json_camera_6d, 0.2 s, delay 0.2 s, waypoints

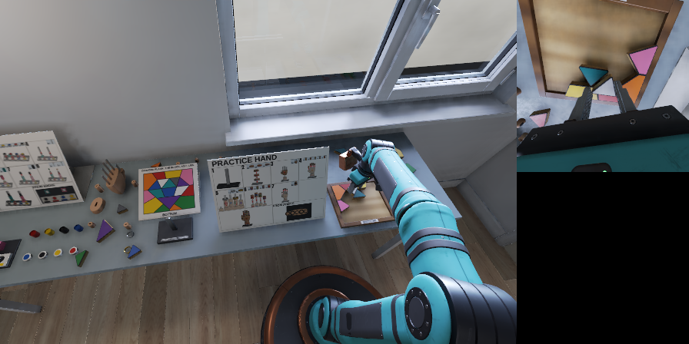R 396 65 989, -1 58 82, -86 41 -30, 40. Camera 898, 1 -58 -82
{"arm": {"position": [0.396, 0.065, 0.989], "rotation": [0.508, 0.707, -0.492, -0.861, 0.410, -0.301], "gripper": 0.040}}

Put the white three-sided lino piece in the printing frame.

{"arm": {"position": [0.394, 0.066, 0.989], "rotation": [0.514, 0.701, -0.494, -0.858, 0.415, -0.304], "gripper": 0.038}}
